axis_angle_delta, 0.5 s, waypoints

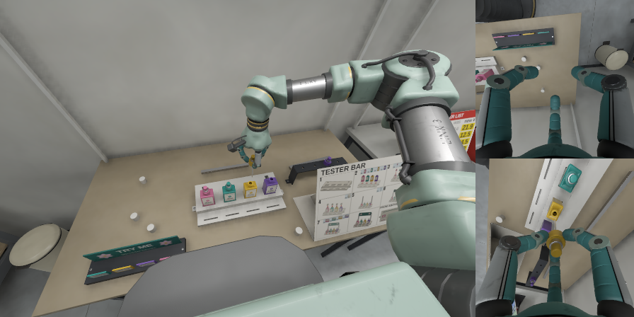R 470 -149 1080, 0 0 -100, 100 -8 0, 24, tips 0 -19 146, 19 11 147, -17 10 146. L 335 462 1223, -1 0 -100, -42 91 0, 58, tips 0 37 147, 32 -18 146, -33 -18 147. Base. Head -12 48. Camera 103 -13 1518, 66 -14 -74, -21 -98 0

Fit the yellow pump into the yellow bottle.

right position: -0.1 0.3 -2.8; rotation: -0.01 0.02 1.00 4.5; gripper: 0.9; thumb: 0.0 0.8 -0.3; index: -1.3 -0.8 -0.6; middle: 1.0 -0.4 -0.4
left position: 0.0 -0.1 0.0; rotation: 0.62 -0.36 0.70 0.7; gripper: 5.8; thumb: 0.0 0.1 0.0; index: 0.2 0.0 0.0; middle: -0.1 0.0 0.0
base: 0.0 0.0 0.0
